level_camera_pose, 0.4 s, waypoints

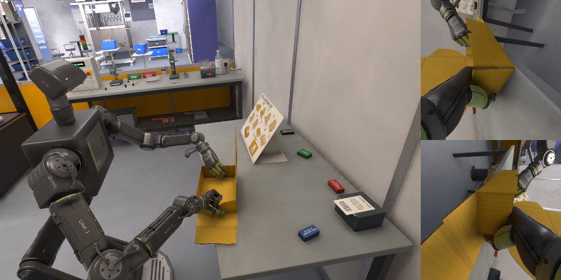R -5 722 733, 76 65 5, -7 1 100, 0, tips 15 35 124, 18 47 124, 7 45 62, -10 43 56, -22 42 51. L 0 729 990, 64 77 -2, 2 1 100, 6, tips 14 -40 123, 21 -60 125, 3 -61 125, -12 -62 121, -28 -65 109. Base. Camera 1530, -4 47 88, 100 8 0
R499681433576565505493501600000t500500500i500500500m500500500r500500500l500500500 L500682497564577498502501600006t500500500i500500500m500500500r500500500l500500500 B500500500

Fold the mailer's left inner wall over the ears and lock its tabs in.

R499682433576565506492501600015t500483500i497519501m500499505r500499503l501498502 L500683497565576498502501600033t501522501i500482501m500484501r500484500l500483500
